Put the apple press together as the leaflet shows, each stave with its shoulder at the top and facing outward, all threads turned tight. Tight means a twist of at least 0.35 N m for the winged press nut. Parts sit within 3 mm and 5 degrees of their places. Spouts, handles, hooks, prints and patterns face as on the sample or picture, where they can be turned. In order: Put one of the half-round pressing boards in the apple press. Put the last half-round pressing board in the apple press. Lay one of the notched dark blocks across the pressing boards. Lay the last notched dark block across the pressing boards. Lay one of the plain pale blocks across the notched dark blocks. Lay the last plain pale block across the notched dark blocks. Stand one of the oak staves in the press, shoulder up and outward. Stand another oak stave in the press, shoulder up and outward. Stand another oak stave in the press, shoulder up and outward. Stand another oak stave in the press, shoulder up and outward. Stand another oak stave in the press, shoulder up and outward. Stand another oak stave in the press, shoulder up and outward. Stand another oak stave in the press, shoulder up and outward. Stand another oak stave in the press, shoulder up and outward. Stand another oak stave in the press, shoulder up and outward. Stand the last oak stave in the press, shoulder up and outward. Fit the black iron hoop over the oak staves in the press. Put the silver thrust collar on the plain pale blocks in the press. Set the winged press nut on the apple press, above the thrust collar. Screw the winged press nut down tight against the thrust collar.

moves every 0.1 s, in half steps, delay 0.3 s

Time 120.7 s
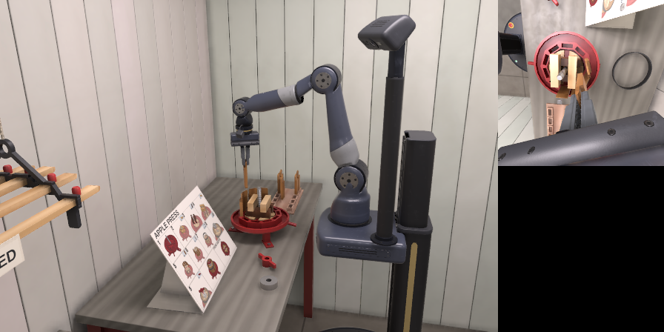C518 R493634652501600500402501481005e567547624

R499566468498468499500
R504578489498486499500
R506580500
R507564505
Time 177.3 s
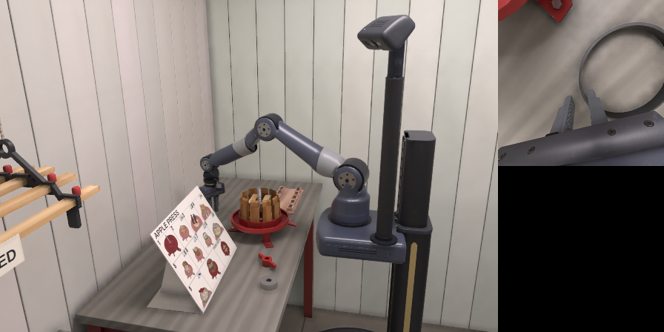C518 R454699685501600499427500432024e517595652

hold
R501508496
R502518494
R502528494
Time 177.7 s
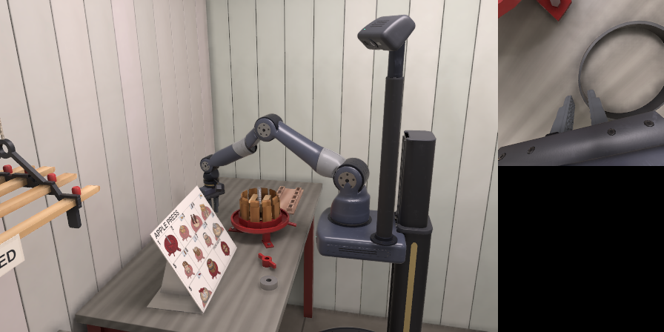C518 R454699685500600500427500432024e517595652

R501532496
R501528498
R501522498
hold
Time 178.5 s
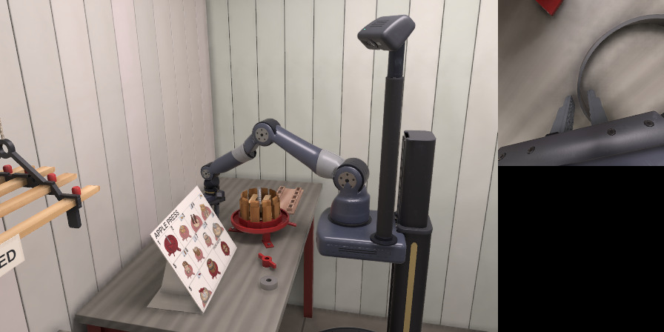C518 R454708685500600500427500432024e515600653

hold
hold
hold
hold
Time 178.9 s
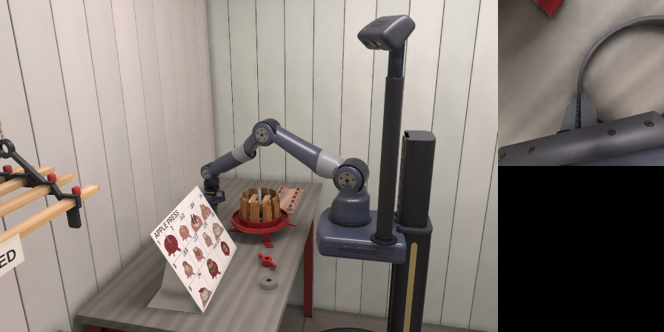C518 R455708684501600500427500432004e515600653

hold
R501490498
R503478497
R511454493499502502500
R523428489499506504500
R535404485499508502500
R541390481499510502500
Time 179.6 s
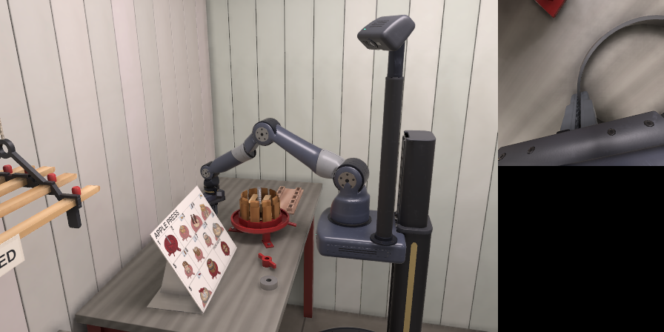C518 R455706684501600500427501432004e516598652

R546386478497512501500
R548386479497512501500
R548388479497510501500
R548386479499510502500
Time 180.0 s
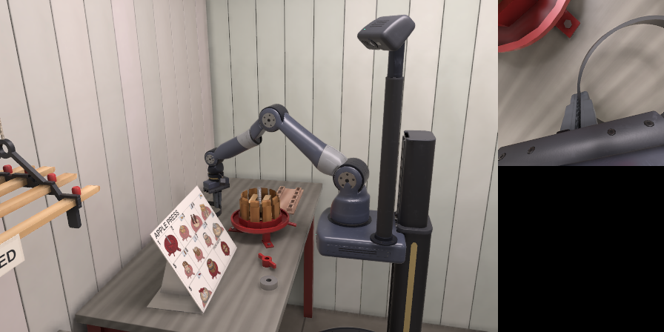C518 R461688682500600501423501436004e524582648

R551390478499512502500
R553400477498512499500
R568422472497512501500
R581454466497512501500
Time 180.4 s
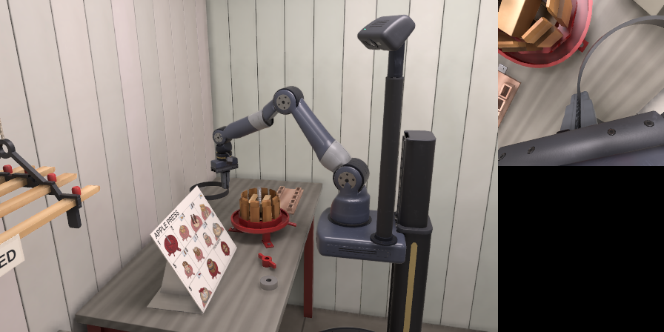C518 R472664678500600500418500442004e537565642

R596482458499514502500
R605502457499514502500
R612512456497512501500
R608514454497512501500
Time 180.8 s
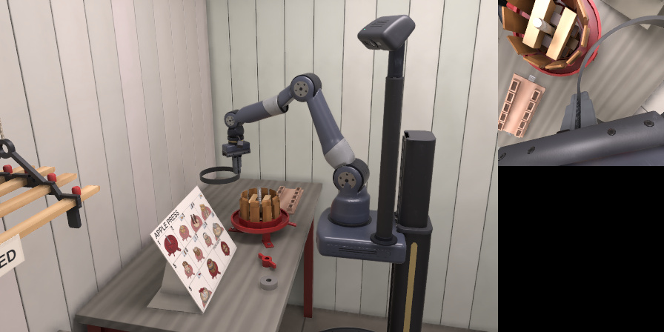C518 R486648672500600500414500450004e553554635

R604518455500512500500
R591522461500510500500
R566530471497508501500
R541536481
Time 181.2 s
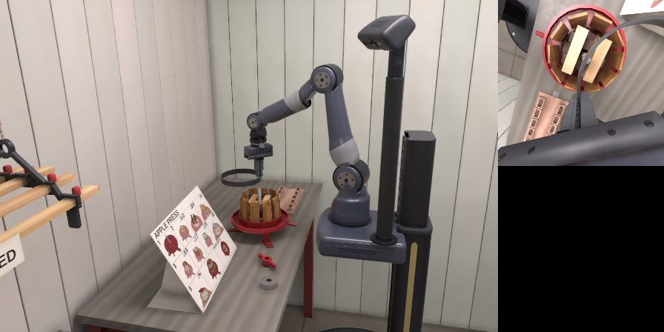C518 R510650663500600500409500459004e571546626

R516532491499502502500
R503520497
R499510497
R499504497
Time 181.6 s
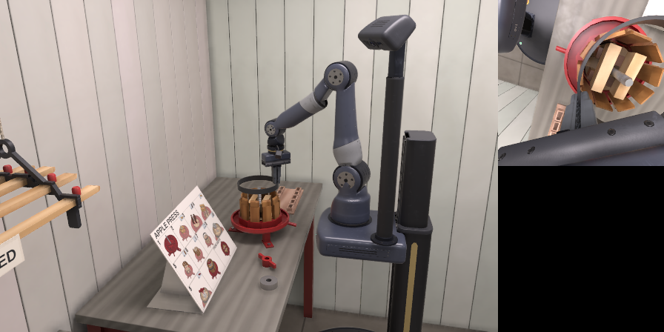C518 R525657657501600499407500464004e579544622

hold
hold
R499498497499500504500
hold
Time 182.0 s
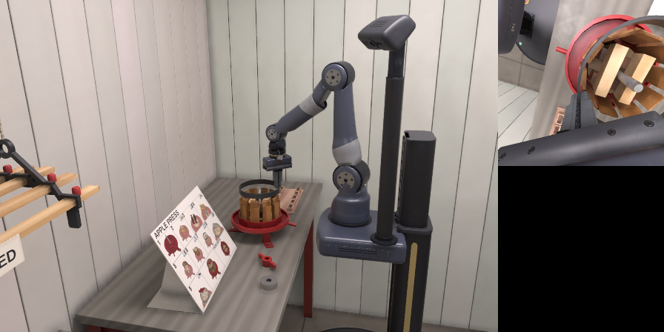C518 R526660657501600500406501465004e577544623

hold
hold
R499502497
R499506497
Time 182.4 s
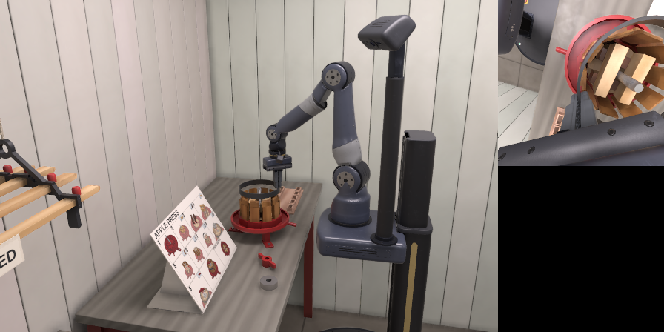C518 R526660657500600499406500465004e577544623

R499508497
R499508497500500500500
R499504497501500496500
R497502497502500494500
R497500497502500494500
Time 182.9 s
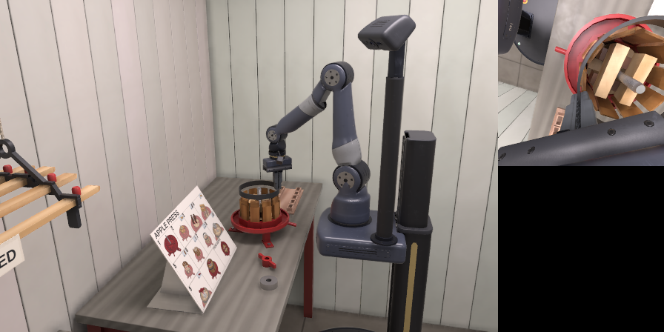C518 R526662657500600499406500465004e576545623

R498500495503500492500
R499500496503500492500
R499500497502500494500
R497500497504500495500
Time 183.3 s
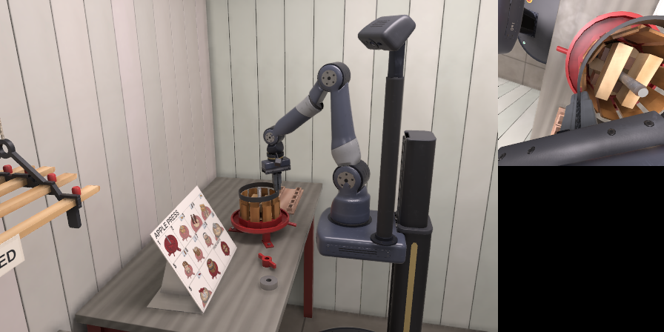C518 R525663657505600501407505465004e574545624

R497500497502500494500
R499500497501500498500
hold
hold
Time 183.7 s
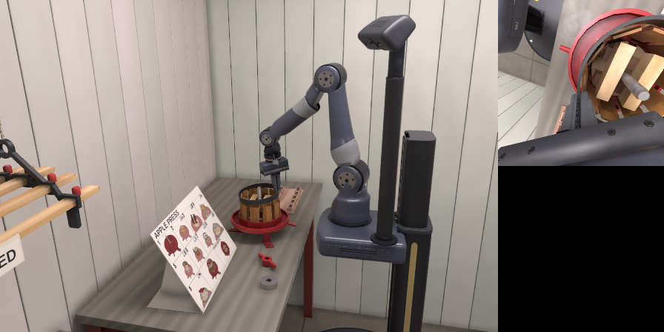C518 R525663657512599504407513465004e571546625

hold
R499500496500500500510
R499500496500500500509
hold
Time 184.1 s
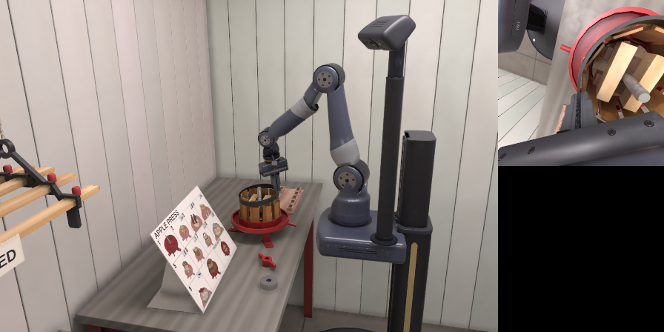C518 R525663657514599505407515465004e570546625

hold
hold
hold
hold
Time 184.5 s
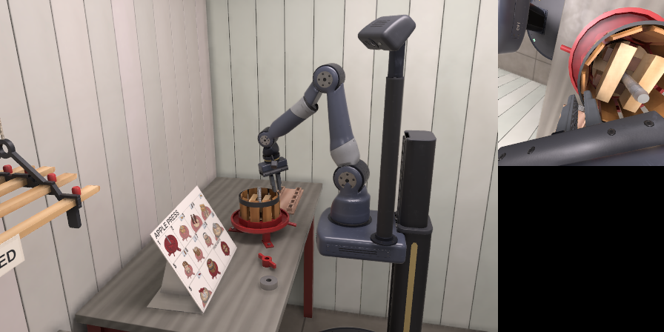C518 R525663657514599505407515465013e570546625

R501492498
R499482496500500500540
R497472484500496500540
R496468464498490499540
R491478431497482501540
R486496399495474502540
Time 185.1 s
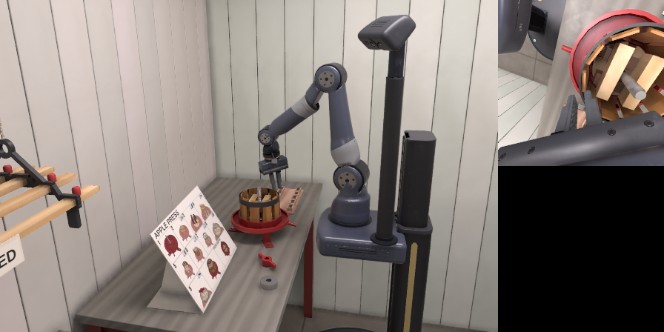C518 R525661656514599504408515465019e571546624

R482510381495468502540
R483518372494466504533
R481530370492466504500
R482540374492468504500
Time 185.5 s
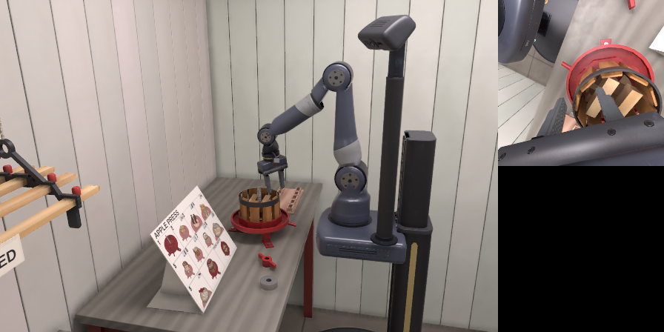C518 R523657640512599504414513451055e576544619

R481552376494468504500
R484560379494470504500
R482564379494470504500
R482564381494470504500
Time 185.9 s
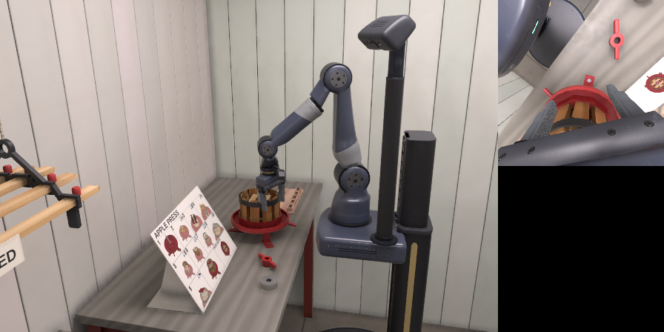C518 R519664613509600503429508430083e573545614

R484564381496470505500
R484566381496472505500
R484566381496472505500
R484566381496470505500
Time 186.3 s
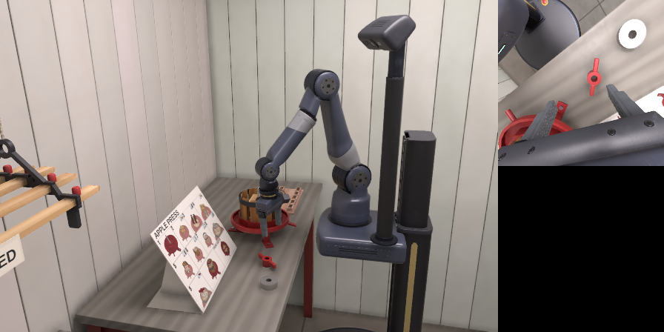C518 R516677588505600502446505416083e560549604

R485564396496474505500
R488558415497480503500
R492542446497486501500
R495528473497492501500
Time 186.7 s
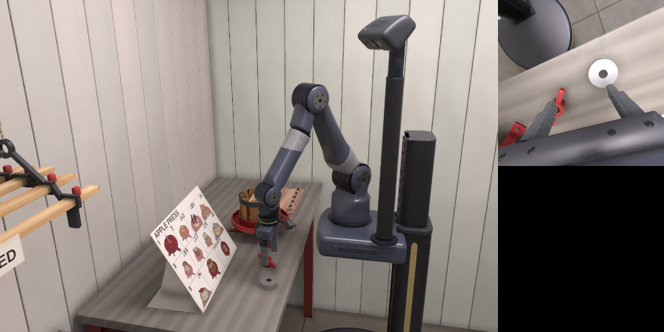C518 R513691564502600501465502406083e548558588

R498516489
R499508496
hold
hold
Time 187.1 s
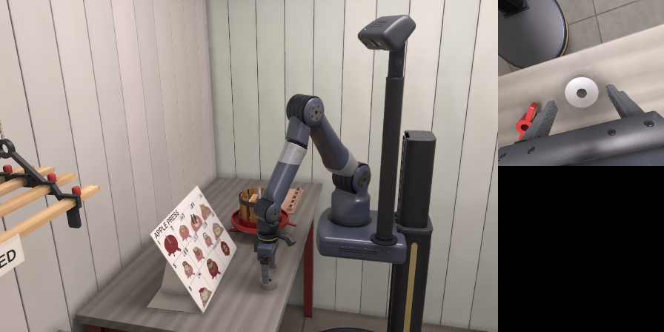C518 R511698554500600500474500404083e543565578

hold
hold
hold
R499504497
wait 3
